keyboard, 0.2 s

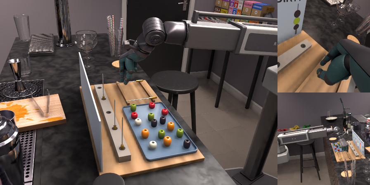R -40 404 856, -13 98 -17, -51 8 85, 0, tips 16 36 121, 16 60 122, 6 36 86, -8 31 77, -18 32 69. Base. Camera 471, 2 47 88, 100 -4 0

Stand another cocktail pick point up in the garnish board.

> d8 f1 w14 i4 e2 l6 z2 little 0 0 -1
